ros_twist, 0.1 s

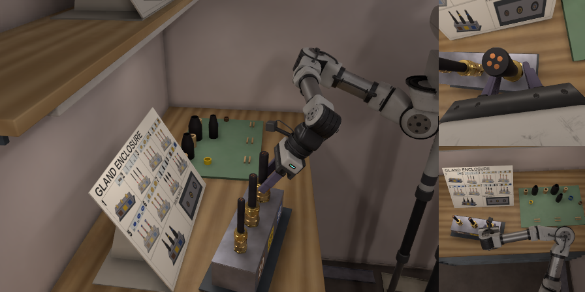R 658 303 134, 58 10 -81, 16 -99 -1, 46. Base. Camera 563 1127 708, 22 -84 -49, -97 -24 -1

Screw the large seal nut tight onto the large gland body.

twist: {linear: {x: 0.000, y: 0.000, z: 0.000}, angular: {x: 0.00, y: 0.00, z: 0.00}}
gripper: {position: 0.046}
cmd_vel: {linear: {x: 0.000, y: 0.000}, angular: {z: 0.00}}
